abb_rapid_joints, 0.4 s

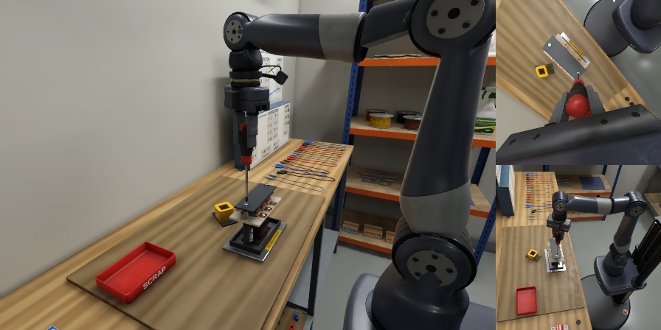R joints 8 13 72 0 96 -68, 444 -53 327, 0 0 -100, -87 50 0, 33. Torso joints 480. Base. Camera 194 477 489, 39 -85 -36, -91 -42 -1
MoveAbsJ [8.0,12.5,71.8,0.0,95.6,-68.1], vmax, fine, tool0;
g_MoveTo 32.8;
Set_torso [479.7];
Set_base [0.0,0.0,0.0];

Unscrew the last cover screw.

MoveAbsJ [7.7,12.5,71.7,0.0,95.8,-13.6], vmax, fine, tool0;
g_MoveTo 0.0;
